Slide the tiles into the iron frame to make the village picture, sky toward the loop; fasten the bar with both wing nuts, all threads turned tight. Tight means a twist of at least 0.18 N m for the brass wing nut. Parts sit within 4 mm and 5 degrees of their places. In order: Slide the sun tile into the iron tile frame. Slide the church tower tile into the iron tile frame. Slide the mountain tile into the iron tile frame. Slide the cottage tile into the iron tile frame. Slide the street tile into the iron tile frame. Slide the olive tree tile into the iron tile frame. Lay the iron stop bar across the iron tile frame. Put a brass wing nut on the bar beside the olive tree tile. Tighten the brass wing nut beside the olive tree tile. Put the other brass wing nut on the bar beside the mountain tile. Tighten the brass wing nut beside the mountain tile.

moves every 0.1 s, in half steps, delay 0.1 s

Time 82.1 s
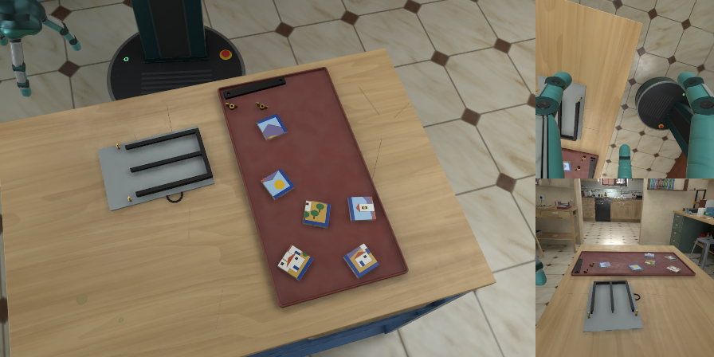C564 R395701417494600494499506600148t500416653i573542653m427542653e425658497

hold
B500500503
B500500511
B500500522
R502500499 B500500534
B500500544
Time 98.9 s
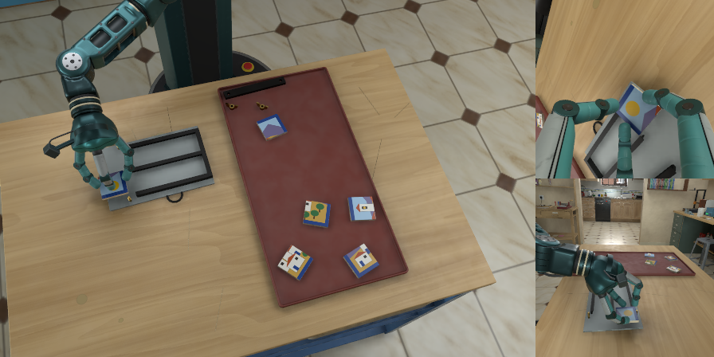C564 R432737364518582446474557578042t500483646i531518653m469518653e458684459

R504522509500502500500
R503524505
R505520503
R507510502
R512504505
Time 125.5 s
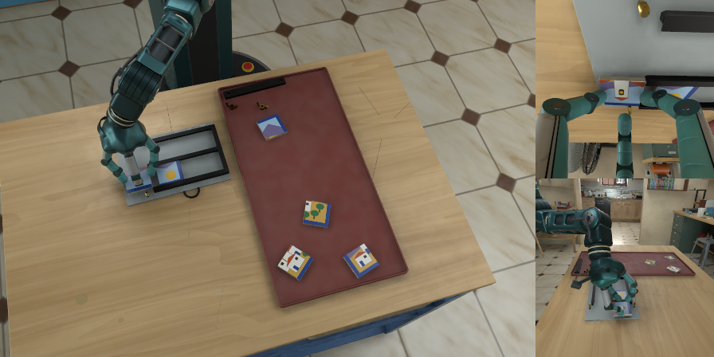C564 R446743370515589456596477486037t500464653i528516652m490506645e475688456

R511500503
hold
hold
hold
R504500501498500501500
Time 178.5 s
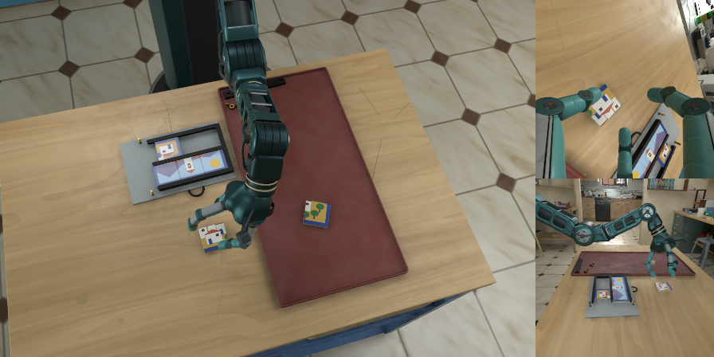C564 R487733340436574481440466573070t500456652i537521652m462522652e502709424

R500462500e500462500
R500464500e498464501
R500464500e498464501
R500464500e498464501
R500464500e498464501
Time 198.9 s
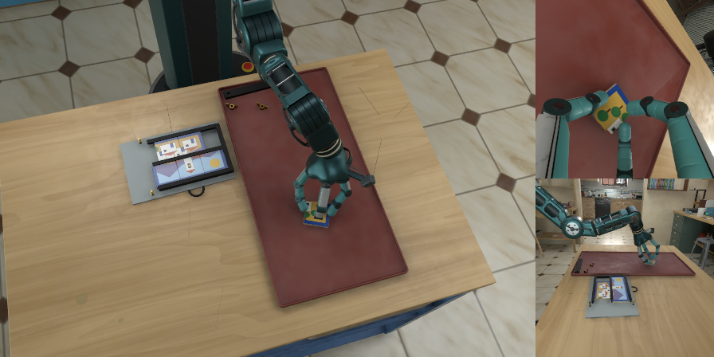C564 R544743352490582443408471474035t500466652i508505643m470517652e510705441

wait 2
R500494500
R500486500
R502474499
R502468499
R500470500
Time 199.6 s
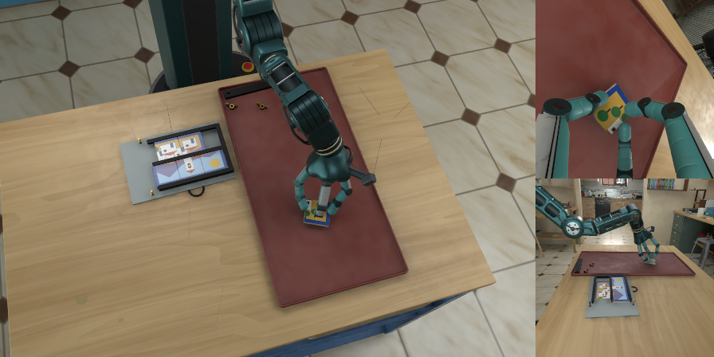C564 R544741352490582443408471474035t500466652i508504644m470517652e511704440

R500480500
R500490500
hold
hold
hold
R492496494497492505500
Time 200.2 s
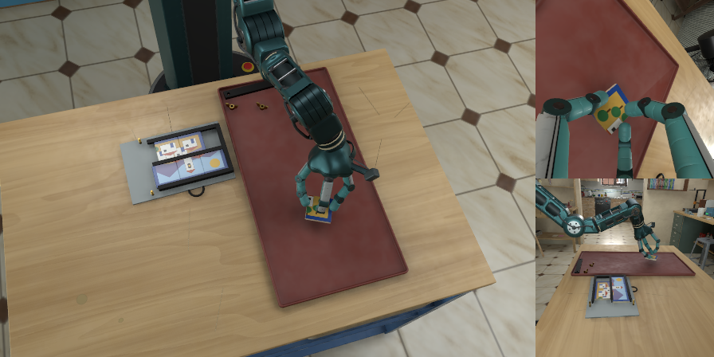C564 R544736352490582443408471474035t500466652i508504644m470517652e511703439

R482490488494480510500
R468484479490464517500
R456480472486450524500
R449482472485440529500
R446486475485436531500
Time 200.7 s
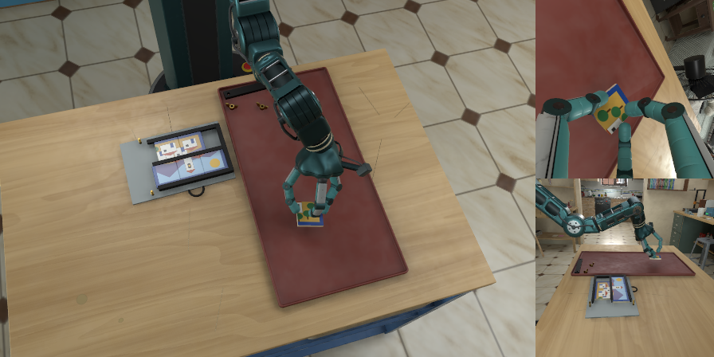C564 R538733348496576435422457455035t500466652i508504644m470517652e508702437

R444492477488434532500
R442498482490434534500
R439502487490434534500
R436502492492434531500
R433502497493434529500
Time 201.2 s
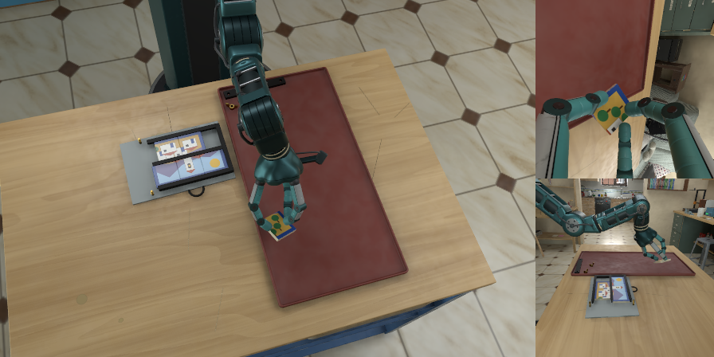C564 R523731342517570430476434428035t500466652i508504644m470517652e499698432

R432502501492434527500
R432500507492434525500
R429498512494434524500
R428496519496434524500
R430494524498434525500
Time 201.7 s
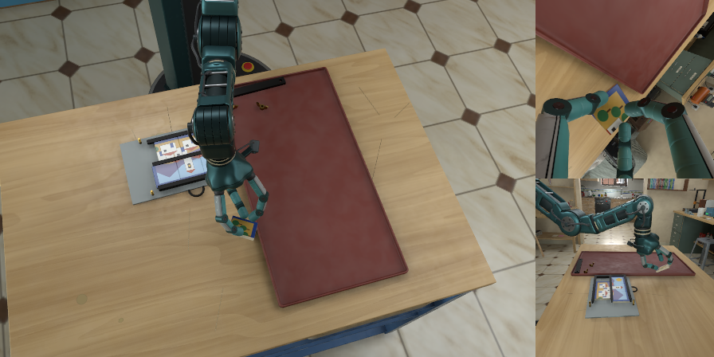C564 R504731343540572444537431438035t500466652i508504644m470517652e488695428

R431496530503434526500
R433498536507436527500
R434498542511438528500
R435498546515442527500
R436498550521444526500
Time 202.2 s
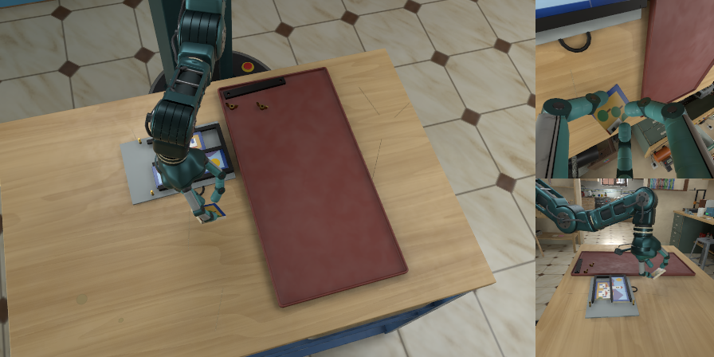C564 R485731353547585475581447473035t500466652i508504644m470517652e480691426

R437498552525444525500
R439498553527444524500
R440500555529444524500
R438502555530446521500
R435506554529444517500
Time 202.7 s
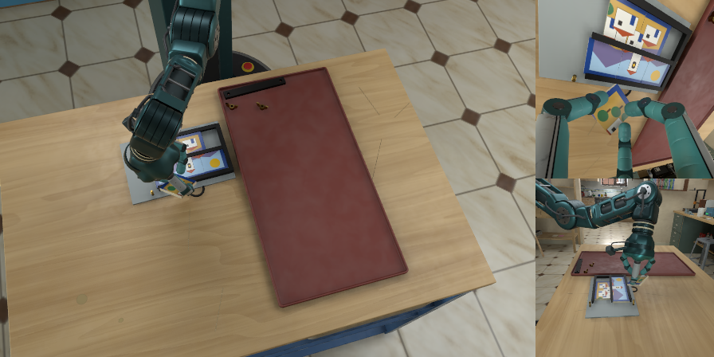C564 R467731368529594517595469511035t500466652i508504644m470517652e477687424

R433510551529444515500
R432514547528444513500
R432518542528444511500
R437520537523448510500
R451514525517460508500
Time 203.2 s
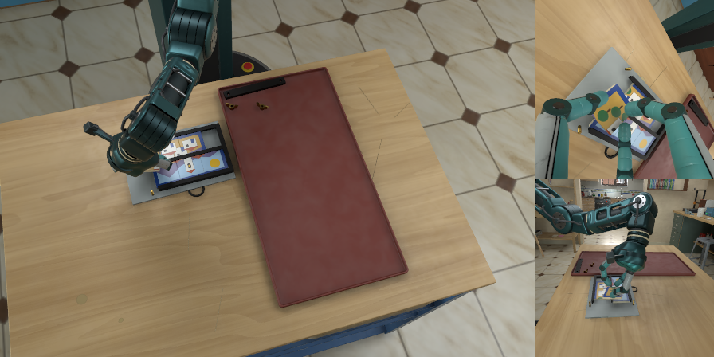C564 R448734383498587550582473551035t500466652i508504644m470517652e476691427

R469510514512474505500
R485504506505488503500
hold
hold
R501500502500500500500
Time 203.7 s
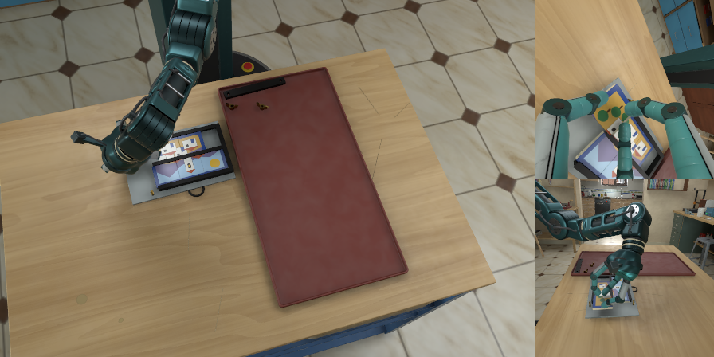C564 R440736387483582555570471565035t500466652i508504644m470517652e475695430

hold
R500502500
R502508501
R502518501
R502526501
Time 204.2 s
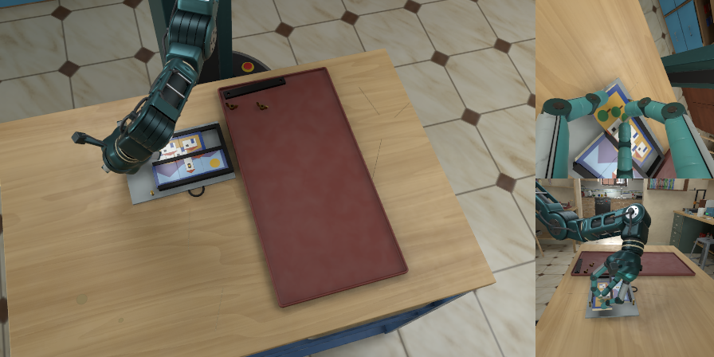C564 R440737387483582555570471565035t500466652i508504644m470517652e475696430

R502526501
R505520503
R509512502
R513504503
R516500506
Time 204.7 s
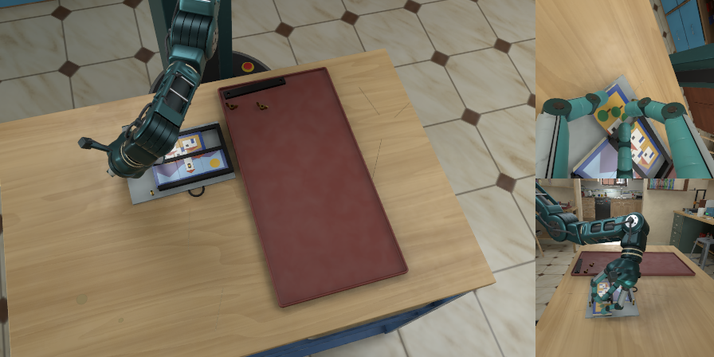C564 R441743387483582555570471565035t500466652i508504644m470517652e476698431

R519500508
R520500507
R518500506
R511500503
hold
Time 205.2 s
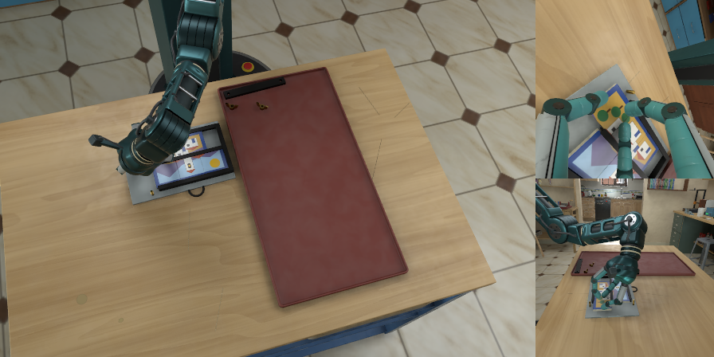C564 R446743389483582555570471565035t500466652i508504644m470517652e478700433

R502500501
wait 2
R500500500t500519493
Rt500513496i507504503m517490493
Rt500500499i520511507m503498498
Rt500492500i528516508m493504500
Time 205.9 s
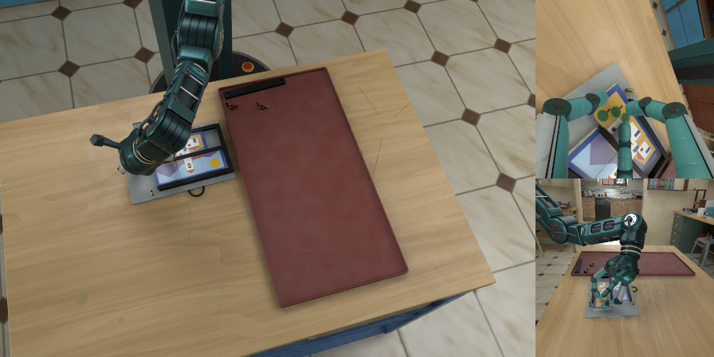C564 R446743389483582555570471565037t500466652i511506646m470517652e479700433

Rt500490500i523513505m491505500
hold
Rt500497500m492505501
Rm492505501
Rm492505501
Rm491505501
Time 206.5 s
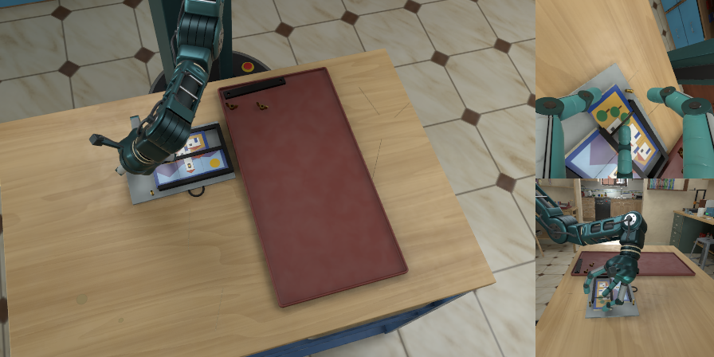C564 R446742389483582555570471565067t500456652i537521652m465520651e479700433

hold
Rm491505501
Rm491505502
R502502499501500498500m490506502
R502500501504500491500
R503498503504500484500
R508498506506500482500
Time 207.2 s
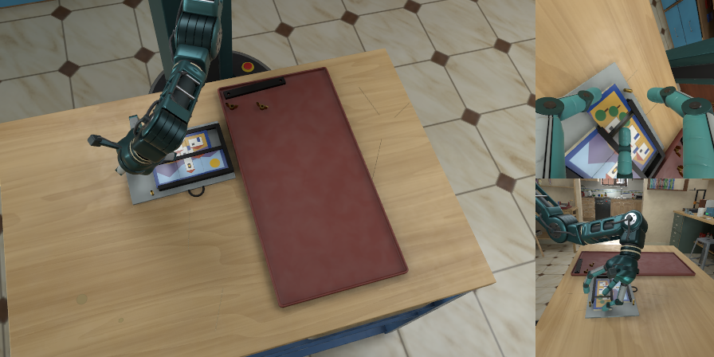C564 R446742390487581557569466564071t500456652i537521652m460523653e478699433

R512496507506500482500
R519496510503500489500m504497499
R525498510m507496499
R527500509
R524500506t500500501
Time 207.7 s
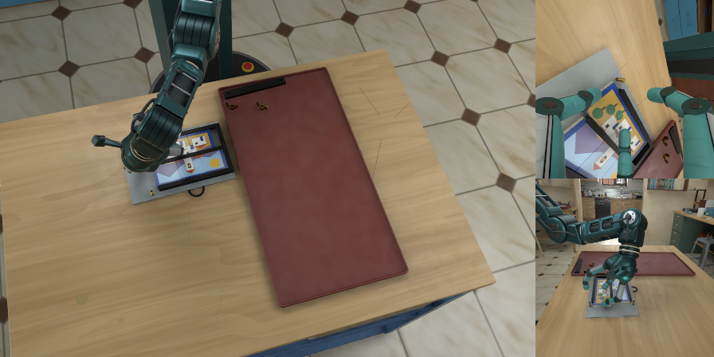C564 R452741392495581559565458564072t500456652i537521652m460523653e477699433

R518500506
R511500503
Rt500501500
hold
hold
R502492501t500506500i495497500m505497500
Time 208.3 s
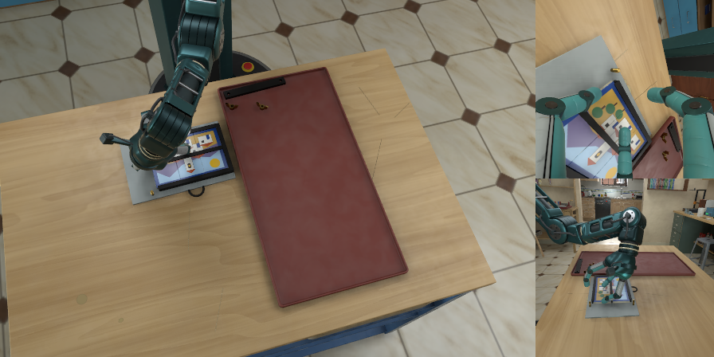C564 R455741393495581559565458563070t500456653i537521652m462522652e479701434

R502482501499502498500t500512500i491495500m510494500
R503472495494508500500t500506500i490494500m510494500
R508466490487516499500t500498499i490494500m511494500
R515476479477532500500i490494500m511494500
R522488472467548498500t500502500i496498500m505497500
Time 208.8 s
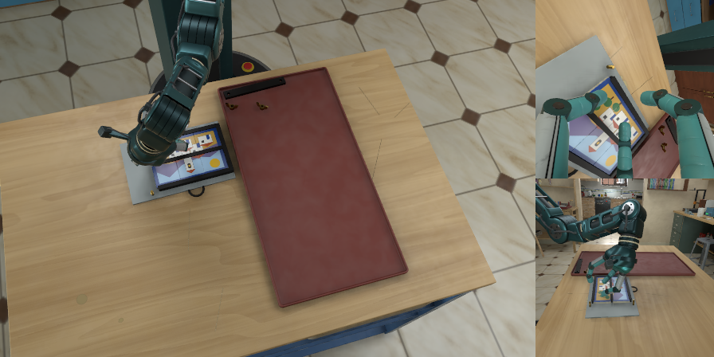C564 R456736392499584555569461561050t500463653i527516652m472516653e479700433

R524494465460554498500t500511499i497498498m504498498
R524496465460554498500t500501500i498499500m502499500
R525498469460556496500t500502500i497498500m504498500
R525500471459556494500t500506500i498499501
R526500475459554492500t500512500i497498500
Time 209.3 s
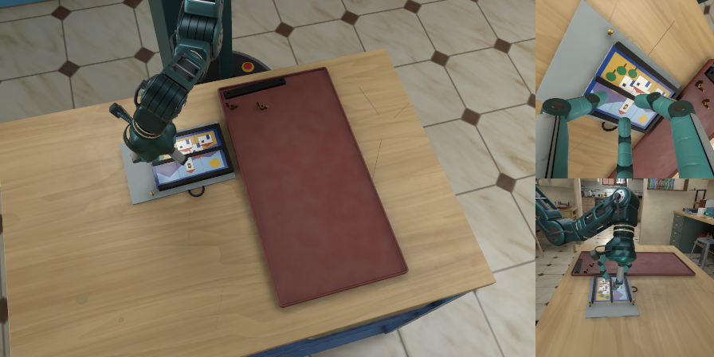C564 R463734382519597517592476532038t500465652i521512652m480512652e478703436

R529502478459554492500t500512500
R531504486459556492500t500504498i492495497m508496497
R531502492458556490500t500510495i484491492m516491492
R532500498459554486500t500501500i500500501m501500500
R534500504459554484500t500506499i496498498m504498498
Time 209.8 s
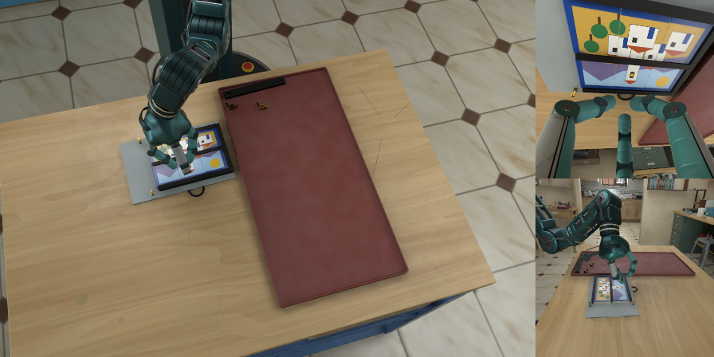C564 R471735375522592467596474491015t500479650i512507649m489507649e482714448

R533498508460556481500t500495503i509505504m490506504
R534496512462556481500t500498502m493504503
R533494516463554479500i507504503
R532492519463554477500
R530490521464554474500
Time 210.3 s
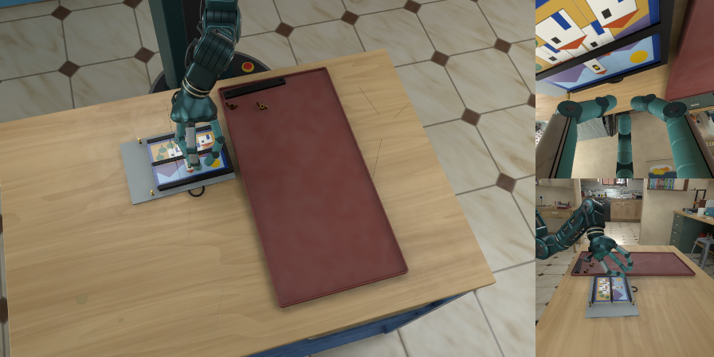C564 R480733377507569428576449459023t500479652i517510652m483510652e489723465

R529492525466554472500
R528492528469554469500
R528492528471554466500
R528494528471554466500
R529496532473552466500
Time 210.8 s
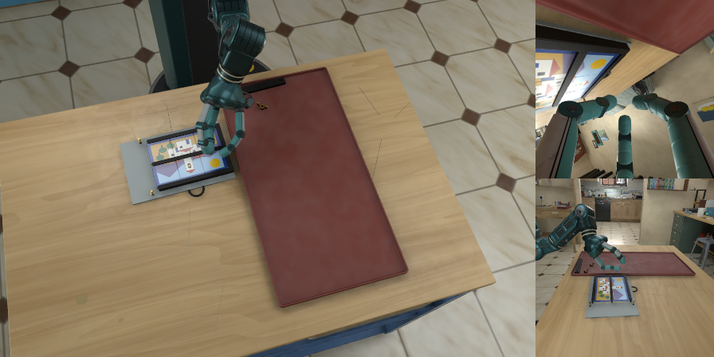C564 R487730383480545413533419451025t500479652i518510652m482510652e493727478

R528496536474552463500
R527496539473552461500
R525496541475550461500
R526496545477548460500
R525498547479548458500
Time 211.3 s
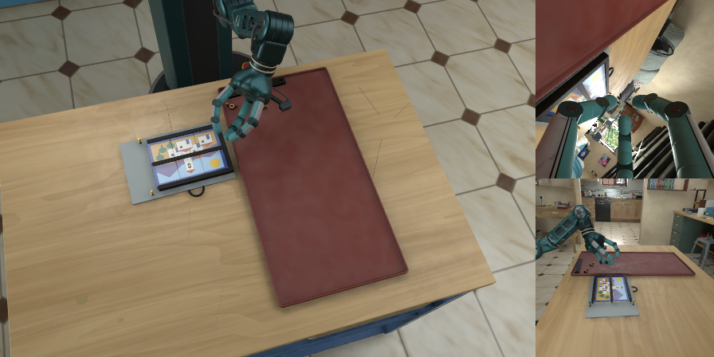C564 R494728394451535420482406470025t500479652i518510652m482510652e495728484

R522500552481546457500
R518500555483546459500
R517502558483546459500
R515506558485546458500
R516508560487548458500
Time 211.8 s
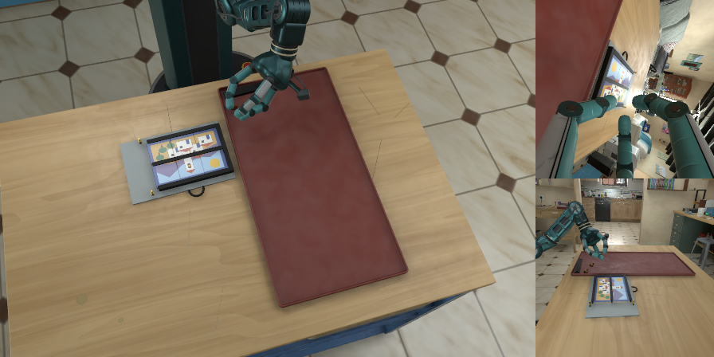C564 R500729409435545439441419504025t500479652i518510652m482510652e496729487

R516510562489548459500
R516514562491546459500
R516516562492546461500
R518516561494548460500
R521518558496546462500
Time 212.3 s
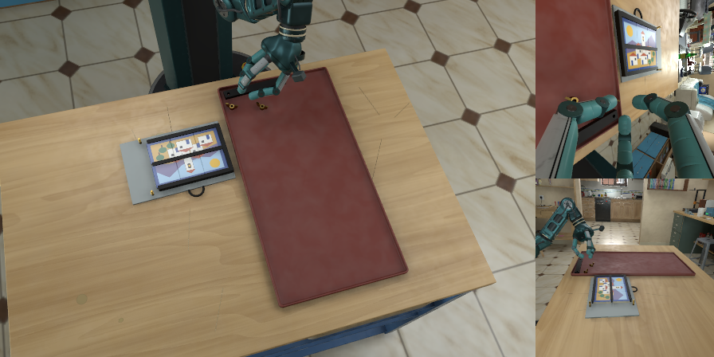C564 R504732426435566462425449541025t500479652i518510652m482510652e494729491

R522518552497544466500
R516512537497532474500
R510508524498520484500
R505504511500510492500
hold
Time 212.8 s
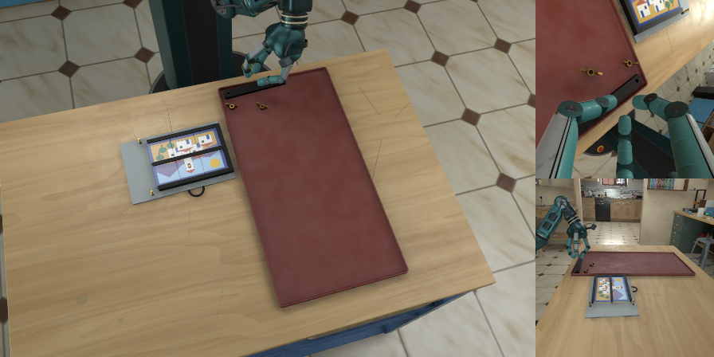C564 R509737439446582480432471567025t500479652i518510652m482510652e492729494

R500500500
hold
hold
R499506496
R496514493501502502500
R495524489
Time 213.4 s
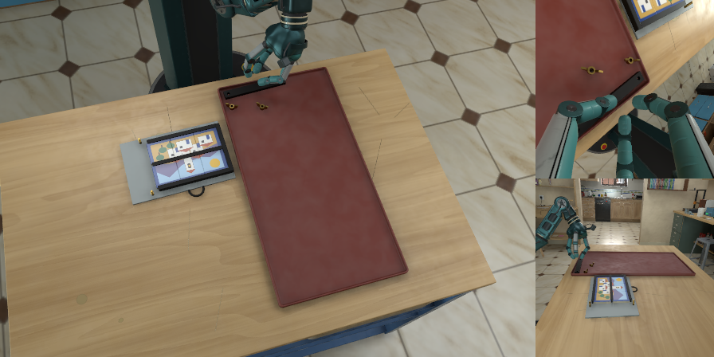C564 R510738439446582481433471568025t500479652i518510652m482510652e492729494

R495530489
R498528492
R500522494
R502512491
R504506491
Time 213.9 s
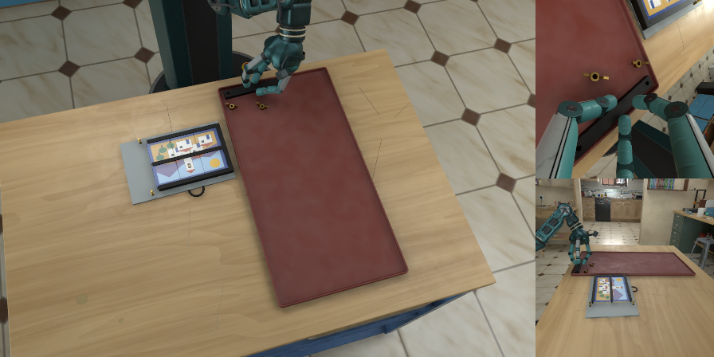C564 R509744437445582482434471569024t500479652i518510652m484509651e489730496

R503502495
R500498500m497502502
R499498502m496502502
R499498504m496502502
R499498504
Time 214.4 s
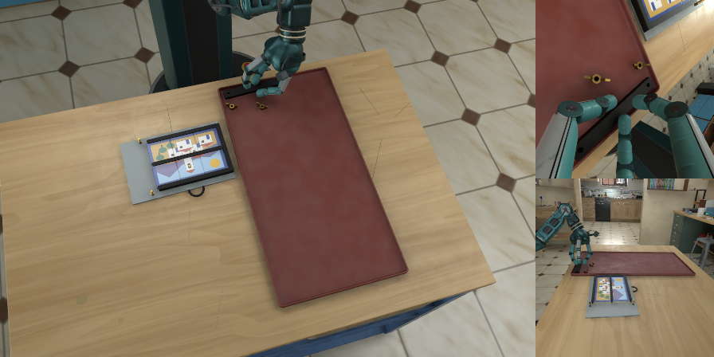C564 R509744436446582482433471569024t500479653i518510652m484510652e490730496

Rm496502502
hold
hold
R499504502
R498506507498500501500
hold
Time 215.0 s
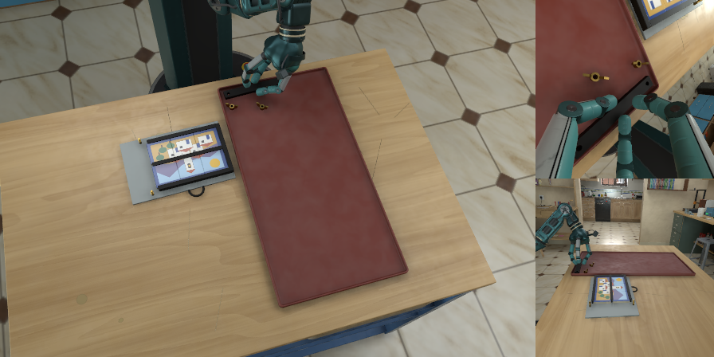C564 R509744437446582482433471569024t500479653i518510652m483510652e489730496

Rm495503502
R498504501
Rm493504502
Rt500503500i498499500m498501502
Rt500505500i496498500m502499501
R499504502t500505500
R498504501t500505500i496498500m503498501
